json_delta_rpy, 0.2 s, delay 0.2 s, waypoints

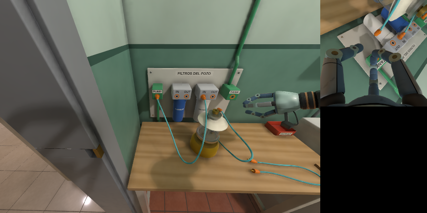R 533 -172 247, 58 62 -53, 23 50 84, 17, tips 0 -34 146, 4 2 144, -9 5 147. Base. Camera 111 213 523, 82 3 -57, 4 -100 0

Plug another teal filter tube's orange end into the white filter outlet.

{"arm": {"position": {"x": 4.0, "y": -5.4, "z": -12.5}, "rotation": {"roll": 12.4, "pitch": 2.3, "yaw": -2.8}, "grip": 0.11, "thumb": {"thumb_x": 0.0, "thumb_y": -0.1, "thumb_z": 0.0}, "index": {"index_x": -0.4, "index_y": 0.7, "index_z": 0.0}, "middle": {"middle_x": 0.8, "middle_y": -0.6, "middle_z": -0.4}}, "base": {"forward": 0.4, "left": 0.1, "turn_left": 0.0}}
